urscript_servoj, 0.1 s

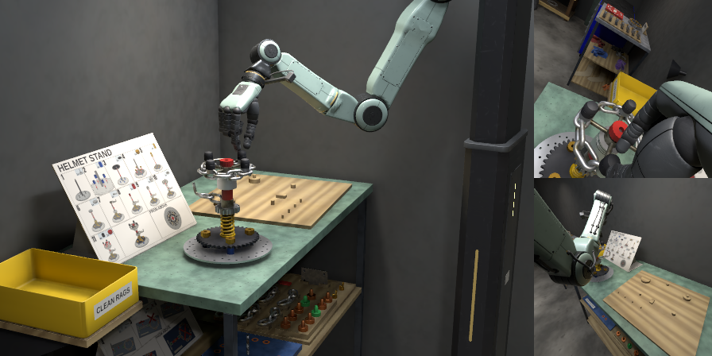R joints -39 22 105 27 -95 -30, 448 439 287, -3 5 -100, 17 98 5, 7, tips 19 38 149, 21 76 151, 8 52 90, -14 49 79. Torso joints 836. Camera -607 2163 763, 48 -84 -27, -87 -49 0
servoj([-0.6809, 0.3758, 1.8318, 0.4629, -1.6583, -0.5280])
rq_move(239)
set_thumb([0.019, 0.038, 0.149])
set_index([0.021, 0.076, 0.151])
set_middle([0.008, 0.052, 0.090])
set_ring([-0.014, 0.049, 0.079])
set_torso([0.836])

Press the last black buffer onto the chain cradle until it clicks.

servoj([-0.6808, 0.3742, 1.8350, 0.4633, -1.6593, -0.5280])
rq_move(224)
set_thumb([0.019, 0.033, 0.149])
set_index([0.020, 0.079, 0.150])
set_ring([-0.014, 0.048, 0.079])
